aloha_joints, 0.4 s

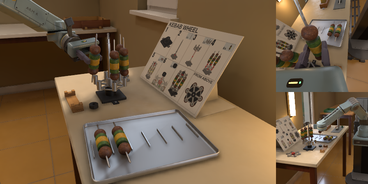R joints 8 55 -42 87 -60 102 -83, 386 -372 191, -89 -33 -33, -33 94 -5, 32. Torso joints 480. Base. Camera -280 -243 390, 83 -37 -42, -41 -91 1
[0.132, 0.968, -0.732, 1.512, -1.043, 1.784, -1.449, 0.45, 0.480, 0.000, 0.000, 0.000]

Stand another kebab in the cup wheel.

[0.109, 1.210, -0.833, 1.238, -1.264, 1.993, -1.728, 0.01, 0.480, 0.000, 0.000, 0.000]
